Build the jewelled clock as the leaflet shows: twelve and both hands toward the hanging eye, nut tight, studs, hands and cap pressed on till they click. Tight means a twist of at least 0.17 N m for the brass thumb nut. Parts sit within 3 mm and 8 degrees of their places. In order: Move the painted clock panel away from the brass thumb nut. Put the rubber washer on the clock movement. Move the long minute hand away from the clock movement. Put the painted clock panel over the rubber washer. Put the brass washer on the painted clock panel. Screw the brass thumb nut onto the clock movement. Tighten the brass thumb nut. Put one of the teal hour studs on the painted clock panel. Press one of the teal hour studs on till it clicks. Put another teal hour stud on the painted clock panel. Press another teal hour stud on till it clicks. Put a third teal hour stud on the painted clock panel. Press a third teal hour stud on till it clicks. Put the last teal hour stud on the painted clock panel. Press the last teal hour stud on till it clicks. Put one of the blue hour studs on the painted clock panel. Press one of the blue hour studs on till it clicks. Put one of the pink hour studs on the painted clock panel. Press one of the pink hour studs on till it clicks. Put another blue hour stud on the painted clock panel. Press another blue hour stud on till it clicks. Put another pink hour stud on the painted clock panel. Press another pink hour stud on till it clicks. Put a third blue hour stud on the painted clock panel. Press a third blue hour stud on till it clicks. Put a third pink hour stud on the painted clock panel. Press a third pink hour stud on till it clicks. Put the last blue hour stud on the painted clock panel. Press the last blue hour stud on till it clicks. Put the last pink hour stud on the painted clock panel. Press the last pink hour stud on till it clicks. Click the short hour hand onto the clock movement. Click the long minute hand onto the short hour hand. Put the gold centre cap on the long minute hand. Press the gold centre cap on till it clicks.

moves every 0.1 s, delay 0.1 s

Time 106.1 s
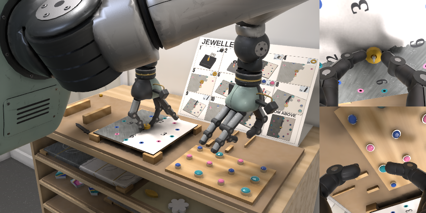C521 R549594429499600500413499451032t500475629i523602629m500524631r477602629e556493361 L488603478500600500415500447019t500521645i523408638m500484646r477404635e423505499

L499499500500557500500i500505503r500506504
L499499499500558499500i500503502
L498500500500557499500i500503502r500503502e503485494
L498500500500557500500i500503502r500504502
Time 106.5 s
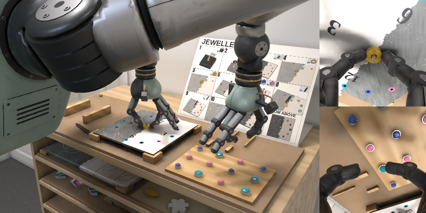C521 R549594429499600500413499451032t500475629i523602629m500524631r477602629e556493361 L488603478500600500404500528019t500521645i523412640m500484646r477411640e424498496

L498499500500557500500i500502501r500504502
L499500500500559499500e505484491
L498500500500559499500m500519492r500504502
L498499500500558499500i500502501r500504502
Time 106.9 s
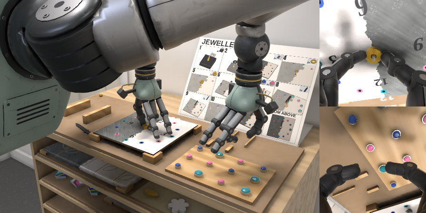C521 R549594429499600500413499451032t500475629i523602629m500524631r477602629e556493361 L487603478500600500460500592019t500520645i523414642m500484646r477415642e426491493

L498500500500558500500
L498500500501557500500i500503501r500504502e507486488
L499500500500558499500
L498500500500557499500i500502501
